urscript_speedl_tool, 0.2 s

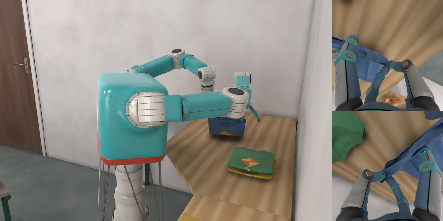R 375 417 1277, 12 97 19, 29 -21 93, 0, tips 0 -9 122, 76 0 121, 0 4 119, -75 0 122. L 212 403 1315, 9 99 13, -65 16 -74, 0, tips 0 7 121, 75 0 122, 0 -4 119, -83 0 119. Base. Camera 564, 0 28 96, 100 0 0

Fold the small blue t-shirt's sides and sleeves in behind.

speedl(in_tool([-0.059, 0.021, -0.130, -0.08, -0.05, -0.06]), a=5) # right
rq_move(255) # right
set_thumb([0.000, 0.000, 0.000]) # right
set_index([0.000, 0.000, 0.000]) # right
set_middle([0.000, 0.000, 0.000]) # right
set_ring([0.000, 0.000, 0.000]) # right
speedl(in_tool([0.047, -0.030, -0.139, 0.00, 0.00, 0.00]), a=5) # left
rq_move(255) # left
set_thumb([0.000, 0.000, 0.000]) # left
set_index([0.000, 0.000, 0.000]) # left
set_middle([0.000, 0.000, 0.000]) # left
set_ring([0.000, 0.000, 0.000]) # left
set_base([0.000, 0.000, 0.00])
